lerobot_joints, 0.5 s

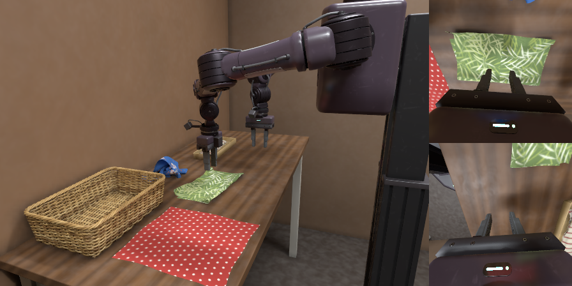R joints 98 58 -123 119 -65 -8 58, 376 -249 107, 0 0 -100, 100 -1 0, 39. L joints 79 5 -100 66 -76 -6 146, 500 -12 82, 0 0 -100, -11 -99 0, 39. Torso joints 778. Base. Camera 63 976 489, 37 -88 -29, -92 -38 -3
{"right_j1.pos": 97.9, "right_j2.pos": 58.3, "right_j3.pos": -122.8, "right_j4.pos": 118.6, "right_j5.pos": -64.8, "right_j6.pos": -8.4, "right_j7.pos": 57.7, "right_grip.pos": 35, "left_j1.pos": 79.1, "left_j2.pos": 4.6, "left_j3.pos": -100.4, "left_j4.pos": 66.5, "left_j5.pos": -75.6, "left_j6.pos": -5.6, "left_j7.pos": 145.6, "left_grip.pos": 36, "t1.pos": 777.9, "forward.pos": 0.0, "left.pos": 0.0, "turn_left.pos": 0.0}

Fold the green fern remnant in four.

{"right_j1.pos": 97.9, "right_j2.pos": 58.3, "right_j3.pos": -122.7, "right_j4.pos": 118.6, "right_j5.pos": -64.8, "right_j6.pos": -8.4, "right_j7.pos": 57.7, "right_grip.pos": 35, "left_j1.pos": 74.7, "left_j2.pos": 2.6, "left_j3.pos": -102.4, "left_j4.pos": 60.6, "left_j5.pos": -71.4, "left_j6.pos": -7.1, "left_j7.pos": 143.4, "left_grip.pos": 36, "t1.pos": 778.0, "forward.pos": 0.0, "left.pos": -0.2, "turn_left.pos": 0.0}
